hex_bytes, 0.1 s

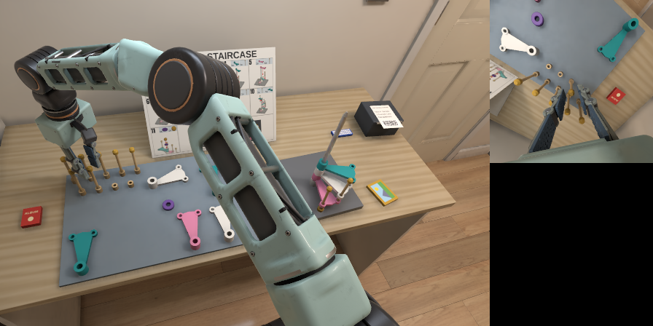R -329 652 491, 0 100 0, -39 0 -92, 30. Base. Camera 770, 8 77 63, 99 -10 0

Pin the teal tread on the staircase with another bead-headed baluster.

800800800800800800EF9800800800
